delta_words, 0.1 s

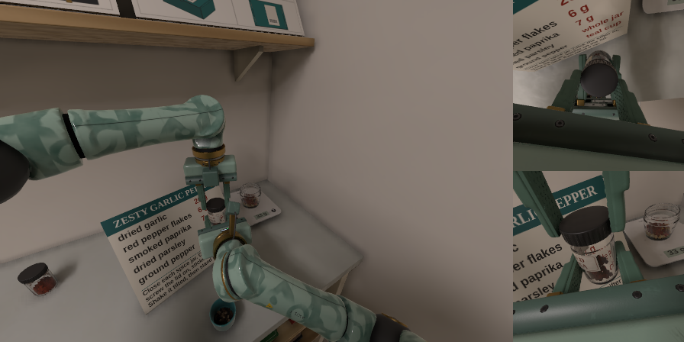R -106 353 385, -37 24 90, 92 -1 38, 42. L -103 295 376, -1 100 0, 98 1 18, 46. Base. Camera 509, 0 48 88, 100 0 0

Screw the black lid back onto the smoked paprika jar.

R left 1 up 1 near 1 tipaway 0 close 9 L down 2 cw 26 close 10 B500500500
